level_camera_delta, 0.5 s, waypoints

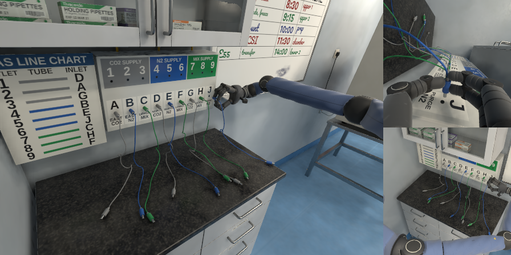R 148 344 968, -85 7 -51, 0 -99 -15, 5, tips 0 -15 158, 15 10 160, -15 14 161. Base. Camera 644, 3 47 88, 100 -7 0

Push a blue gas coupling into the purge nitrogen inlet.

R498501501500501500495t500513493i500489494m500488493 B500500501
